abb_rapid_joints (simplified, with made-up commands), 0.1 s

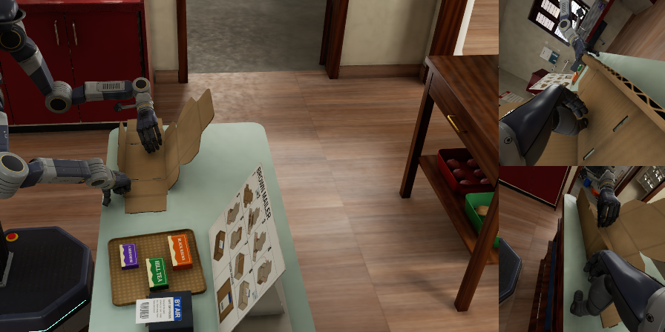R joints 67 76 -123 97 107 -29 -50, 402 -185 742, -3 6 -100, 45 89 4, 26, tips 17 18 106, 17 75 108, 6 43 74, -10 40 66, -22 39 59. L joints 15 28 -16 63 71 -84 -107, 523 57 761, 27 -44 -86, 14 90 -41, 5, tips 12 -37 124, 21 -57 125, 4 -57 125, -12 -58 122, -27 -60 109. Torso joints 530. Base. Camera 599 -1757 2054, 12 79 -60, 99 -13 4
T_ROB_R: MoveAbsJ [67.0,75.9,-123.4,96.8,106.6,-29.0,-50.3], v10, fine, tool0;
T_ROB_R: g_MoveTo 26.0;
T_ROB_R: Set_thumb [16.7,18.3,106.2];
T_ROB_R: Set_index [16.6,75.3,107.9];
T_ROB_R: Set_middle [6.1,43.4,74.4];
T_ROB_R: Set_ring [-10.0,40.2,65.9];
T_ROB_R: Set_little [-21.7,39.4,59.4];
T_ROB_L: MoveAbsJ [14.9,27.8,-15.5,63.2,71.2,-83.7,-106.6], v10, fine, tool0;
T_ROB_L: g_MoveTo 5.0;
T_ROB_L: Set_thumb [11.7,-37.2,123.9];
T_ROB_L: Set_index [21.0,-57.1,125.0];
T_ROB_L: Set_middle [4.2,-57.4,125.1];
T_ROB_L: Set_ring [-12.4,-58.0,121.7];
T_ROB_L: Set_little [-27.5,-59.9,109.5];
Set_torso [529.8];
Set_base [0.0,0.0,0.0];

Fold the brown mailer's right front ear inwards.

T_ROB_R: MoveAbsJ [62.9,73.0,-117.4,89.5,110.1,-35.9,-57.0], v300, fine, tool0;
T_ROB_R: g_MoveTo 25.8;
T_ROB_R: Set_thumb [16.8,18.4,106.2];
T_ROB_R: Set_index [16.4,75.6,107.9];
T_ROB_R: Set_middle [6.3,43.5,74.8];
T_ROB_R: Set_ring [-10.1,40.3,66.2];
T_ROB_R: Set_little [-21.3,39.0,59.4];
T_ROB_L: MoveAbsJ [14.6,27.4,-15.7,61.5,70.9,-83.7,-106.9], v150, fine, tool0;
T_ROB_L: g_MoveTo 21.4;
T_ROB_L: Set_thumb [29.9,-21.4,126.8];
T_ROB_L: Set_middle [4.2,-57.6,125.2];
T_ROB_L: Set_ring [-12.4,-57.9,121.7];
T_ROB_L: Set_little [-27.5,-59.8,109.5];
Set_base [-0.1,-0.1,0.0];
